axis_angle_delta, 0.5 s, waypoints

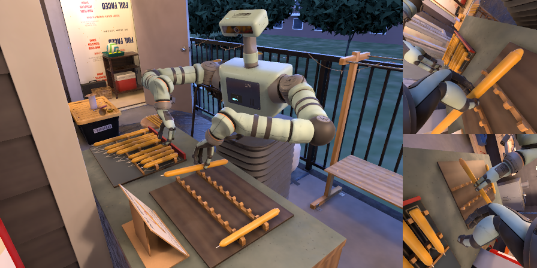R 547 -50 1004, 30 -29 -91, 10 96 -27, 28, tips 13 19 105, 18 59 105, 3 59 105. L 519 133 950, 28 8 -96, 4 99 9, 15, tips 12 -26 104, 18 -53 105, 4 -54 105. Base. Camera 1080 711 1468, -63 -64 -44, -70 71 -4

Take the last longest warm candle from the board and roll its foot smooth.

right position: -1.1 3.1 -0.8; rotation: -0.27 -0.80 0.53 1.8; gripper: 2.8; thumb: 0.0 0.0 0.0; index: 0.0 0.0 0.0; middle: 0.0 0.0 0.0
left position: -2.1 -11.0 -0.2; rotation: -0.83 -0.54 0.16 9.6; gripper: 0.0; thumb: 0.4 -2.0 -0.7; index: -0.1 1.4 -0.5; middle: 0.0 0.5 -0.2
base: 0.0 0.0 0.0
